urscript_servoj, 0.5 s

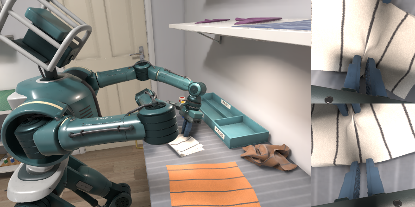R joints 97 17 -99 114 73 -77 85, 406 18 32, 33 11 -94, 27 -96 -2, 12. L joints 96 11 -108 62 120 -87 -118, 505 47 16, -30 -8 -95, -27 96 0, 10. Torso joints 266. Base. Camera 303 -709 498, 10 92 -39, 99 -13 -7
servoj([1.6957, 0.3000, -1.7361, 1.9912, 1.2767, -1.3405, 1.4797]) # right
rq_move(227) # right
servoj([1.6815, 0.1977, -1.8832, 1.0808, 2.0902, -1.5146, -2.0652]) # left
rq_move(232) # left
set_torso([0.266])
set_base([0.000, 0.000, 0.0000])

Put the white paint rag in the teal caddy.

servoj([1.6997, 0.3004, -1.7307, 1.9923, 1.2827, -1.3447, 1.4785]) # right
rq_move(170) # right
servoj([1.6805, 0.2054, -1.8826, 1.1042, 2.0874, -1.5043, -2.0503]) # left
rq_move(172) # left
set_base([0.000, 0.000, 0.0001])
